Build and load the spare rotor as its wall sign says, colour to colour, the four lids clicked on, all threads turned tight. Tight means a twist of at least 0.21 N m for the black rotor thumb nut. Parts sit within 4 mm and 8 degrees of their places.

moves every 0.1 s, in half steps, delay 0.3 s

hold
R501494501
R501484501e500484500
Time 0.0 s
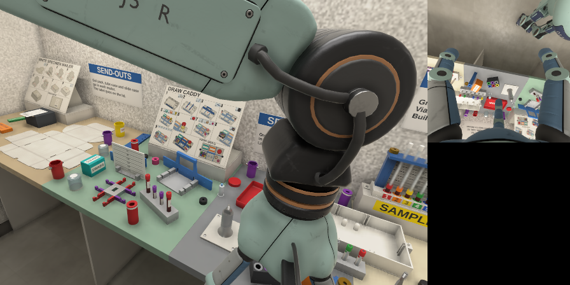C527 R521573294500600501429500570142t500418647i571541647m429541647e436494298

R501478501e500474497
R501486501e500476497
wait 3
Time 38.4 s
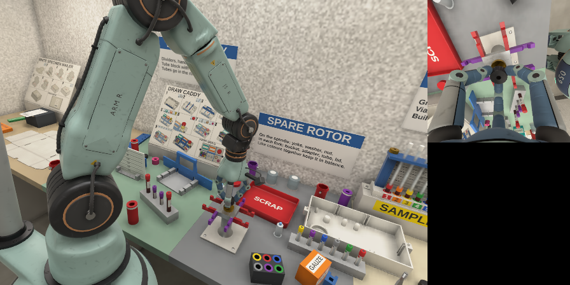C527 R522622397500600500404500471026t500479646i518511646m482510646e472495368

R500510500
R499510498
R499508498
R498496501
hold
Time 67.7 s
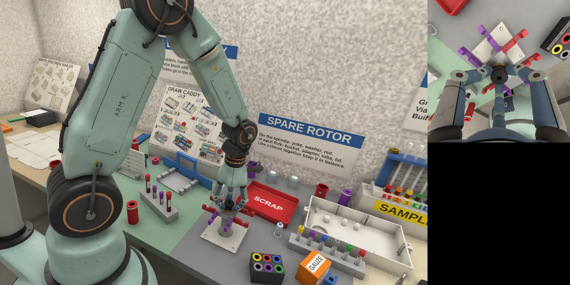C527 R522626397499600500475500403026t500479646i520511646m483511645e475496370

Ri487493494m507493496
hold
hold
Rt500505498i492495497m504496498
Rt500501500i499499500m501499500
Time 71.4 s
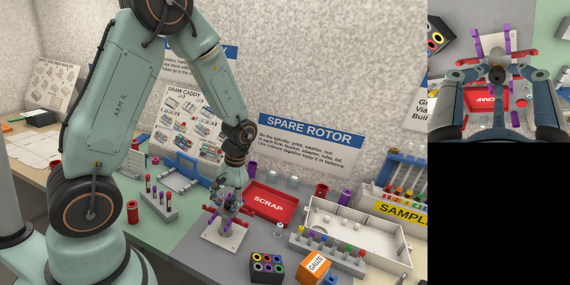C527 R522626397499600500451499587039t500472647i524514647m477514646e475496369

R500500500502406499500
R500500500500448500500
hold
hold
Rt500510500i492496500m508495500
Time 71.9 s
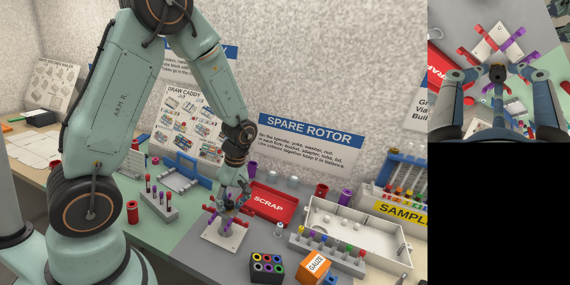C527 R522626397499600501401499513039t500472647i524514647m477514646e475496369

Rt500513500i490494500m510494500
Rt500512499i489494500m510494500
R500500500500500500500t500504497i497498498m502499498
Rt500510493i489493492m509495493
Rt500517490i482488487m517490488
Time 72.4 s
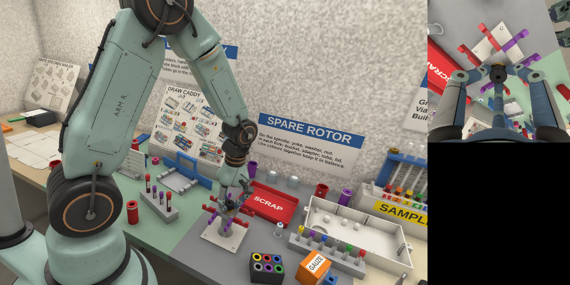C527 R522626397499600501401499511027t500477649i519511648m482510647e475496369

R498500501500516500500t500514493i486491491m513492492
R498498501500554500500t500512495i488492493m511494494
R498498501500586500500t500513495i487492493m511493494
R497498499500598500500t500515494i484491492m513492493
R497498499500600500500t500517492i482490490m515490491
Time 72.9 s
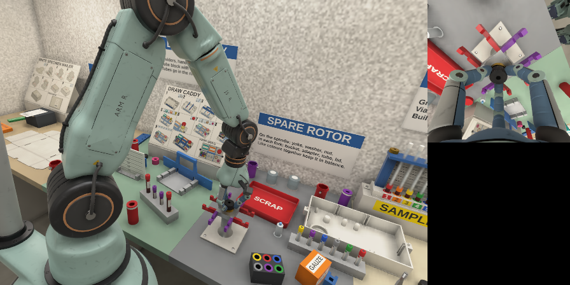C527 R522626397499600500402499521025t500478646i518510646m484510645e475496370

R497498499500602500500i481489489m516490490
R497498499499604503500t500518492
R497498499499602503500i482489490
R496498500500600500500
R496498500500602500500
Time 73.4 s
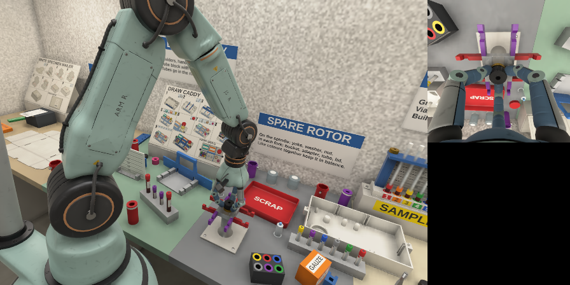C527 R523626397500600501457500590025t500478646i518510645m483509645e475496370

R496498500500602500500
R496498500501602502500
R496498500501602502500
R496498502500602500500t500516492i484487489m519490489
R496498502500602500500
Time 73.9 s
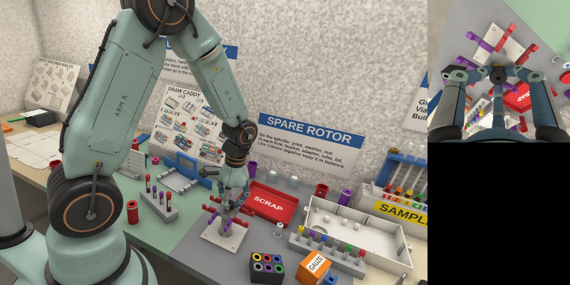C527 R523626397500600500547500588025t500478646i517511645m482510645e475496370

R495498503500602500500
R495498503501602502500
R497498503501602502500t500515493i481489489m516485489
R497498503500596500500i480491489m515482490
R497498503500582500500i478492489m513481490
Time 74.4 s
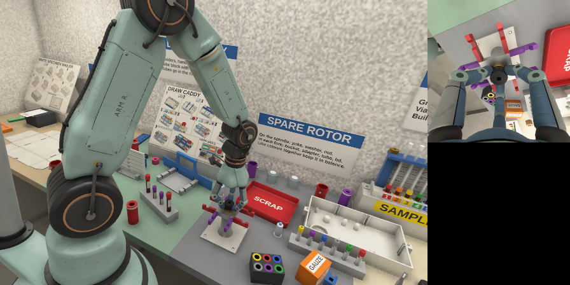C527 R523626396500600500599500514025t500480646i519509645m484514645e475496370

R496498502500570500500i478496490m511478490
R496498500500566500500i478499490m510475490
R496496500500558500500
R496498500500542500500m511475489
R496498500500528500500i478498490
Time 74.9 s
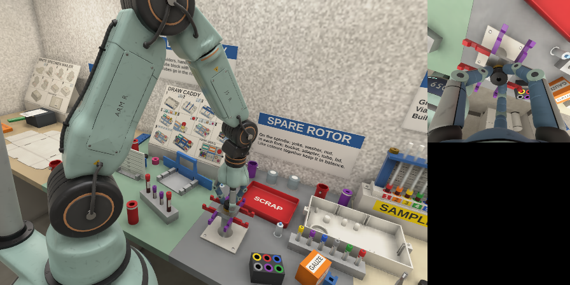C527 R523626397500600500581500441025t500480645i519506645m486517645e475496370

R496498500500522500500i478499490m511474489
R496498500501522502500
R496498500501522502500i478500490m511473488
R493498499500522500500
R493498499500522500500i478502490
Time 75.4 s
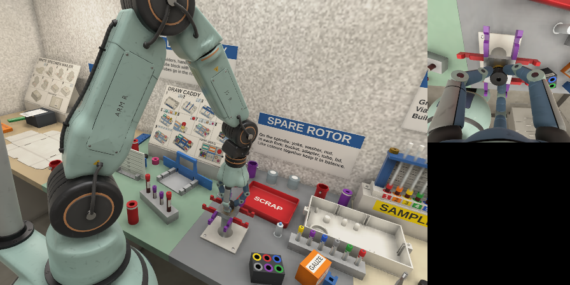C527 R523626397500600500559500419025t500480645i518507645m485516646e475496370

R494498501500524500500
R494498501500524500500i477503490
R498500501500494500500
hold
hold
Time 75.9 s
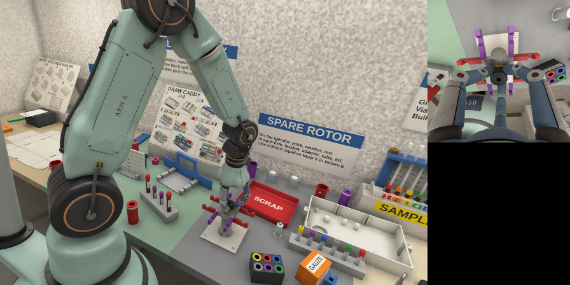C527 R523626397500600501544501410025t500480645i518507645m485516645e475496370

hold
Rt501513494i478502490
R498500501500500500500i482497491
Rt500514493i485494492m513474487
hold
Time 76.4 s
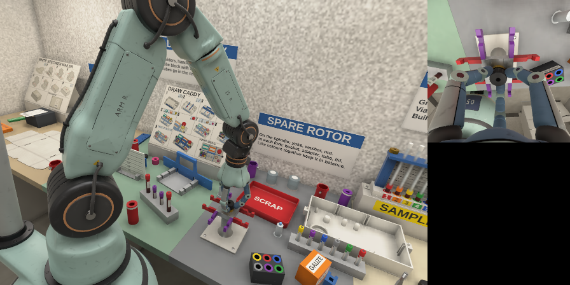C527 R523626397500600500547500412025t500480646i513514644m483514646e475497370

Rt500515493i487493493
R496500502500500500500t500512495i490494495m513480490
R496500502500492500500t500505498i496498498m505493497
R496500502500478500500t500499500i500501500m499501500
R496500500500470500500t500497500i502502500m497501500
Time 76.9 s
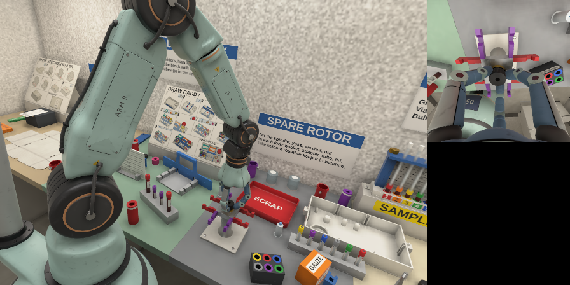C527 R523626397500600500548500412025t500479646i512515644m482513646e475497370

R496500500500468500500t500496500i504502500m497502500
R498500501500480500500
R500500500500492500500m499501500
R500500500
Rt500499500i503499501m499499500
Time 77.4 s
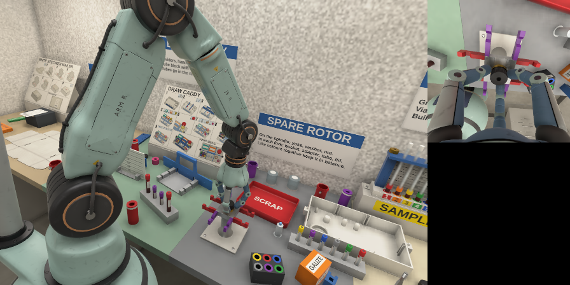C527 R523626397500600500565500424033t500475646i515518644m480516646e475496370

Rt500498500i505498501m498499500
Ri506497502m498498501
Ri505498501m498499500
hold
Ri502499500m499500500
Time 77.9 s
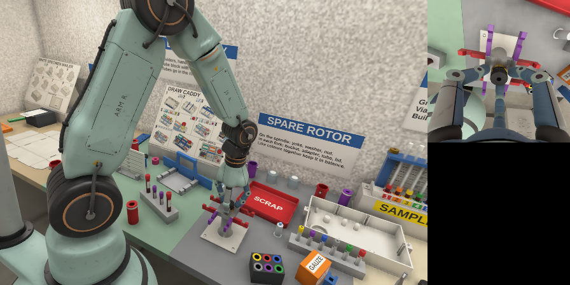C527 R523626397500600500567500425036t500473646i519516645m478515646e475496370

R500502500
hold
hold
hold
R500482500t500488500i510506500m490505500
R501462502t500477500i520511500m481511500
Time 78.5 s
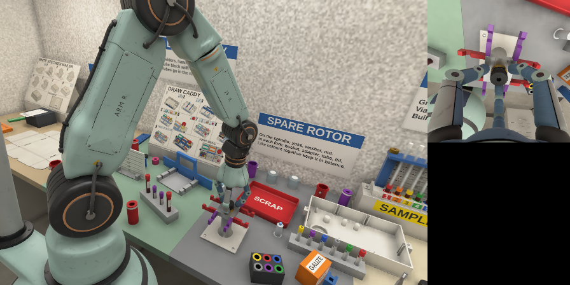C527 R523627397500600500567500425039t500473646i524514646m476514646e475497370

R503432505m482510500
R508410516500502500500
R516408539i505503500
R524422562500504500500
R532448584502506499500
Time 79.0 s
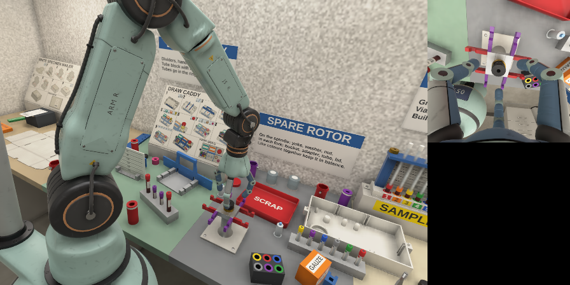C527 R523618397500600500567500425074t500453646i539522646m462523647e470494367

R536472598502506499500
R539490603502506499500
R540498605503506501500
R539502603504506500500
R541502602504506498500
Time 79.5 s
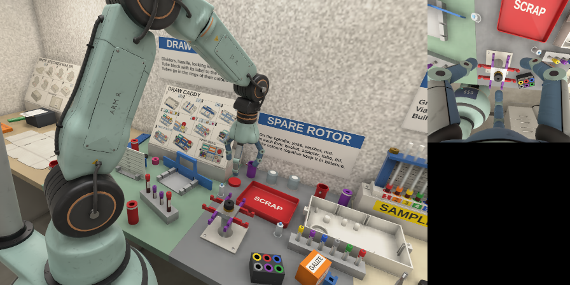C527 R531600418501600501563500422084t500450646i543525646m457525646e470495369

R540502605504506498500
R540502605504508498500
R540502605504508498500
R539500603504506498500
R538500601504506498500
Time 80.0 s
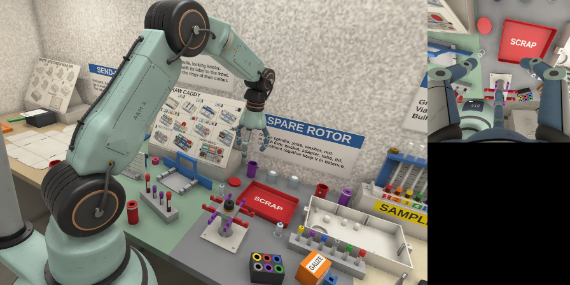C527 R542600446501600503558502419084t500450646i543525646m457525646e482506386

R536500598504506498500
R530502574
R520502548502502499500
R508498523
hold
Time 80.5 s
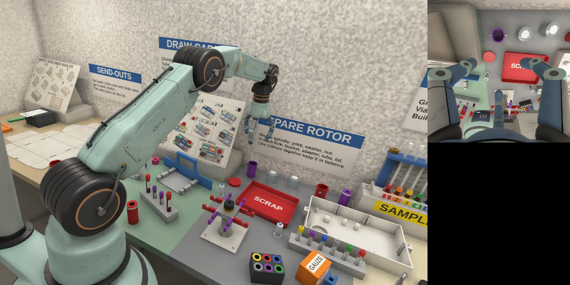C527 R552600473502600504553502416084t500450646i543525646m457525646e493528404

hold
R502500499
hold
R501504502
R501514502
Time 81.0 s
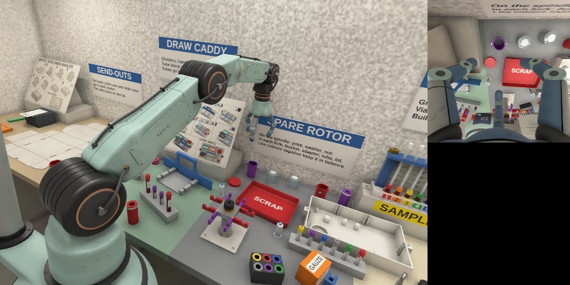C527 R554600477502600504553503415084t500450646i543525646m457525646e496537409

R502530504
R505548506501500497500
R506564508
R504570505500498500500
R502572504500498500500
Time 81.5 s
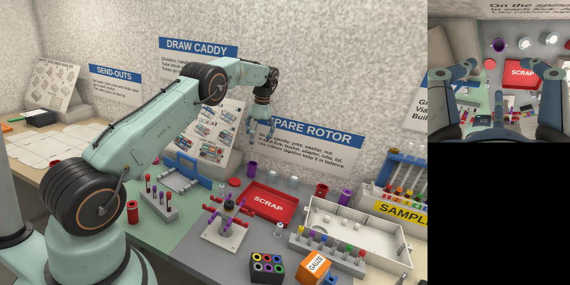C527 R554605478502600505553503415084t500450646i543525646m457525646e496538409

R501568502
R500570500
R500570500
R500570500
R500566500
